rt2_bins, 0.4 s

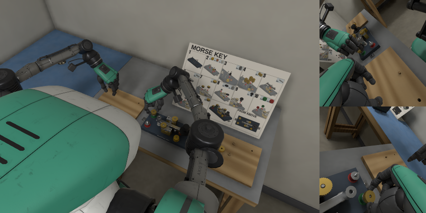R 520 86 52, 0 0 -100, -52 85 0, 9, tips 8 31 124, 20 64 125, 7 45 69, -10 42 61, -22 41 56. L 502 301 93, 0 0 -100, 6 100 0, 15, tips 15 -25 124, 15 -68 126, 6 -43 74, -10 -40 66, -21 -39 59. Base. Camera -45 -220 849, 58 28 -77, 44 -90 1

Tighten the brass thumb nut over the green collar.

0 128 128 128 128 128 128 221 127 117 130 126 137 130 128 128 128 128 128 128 128 128 128 128 128 128 128 128 128 215 128 128 128 128 128 128 128 128 128 128 128 128 128 128 128 128 128 128
